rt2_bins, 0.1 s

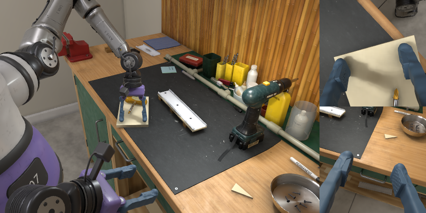R 430 8 1071, 44 77 -46, 81 -57 -17, 56. L 251 454 892, 9 -32 -94, -97 -26 0, 71. Camera 571 -353 1513, -22 81 -55, 97 26 0

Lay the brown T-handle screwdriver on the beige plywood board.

0 128 128 128 128 128 128 113 135 121 128 128 128 128 77
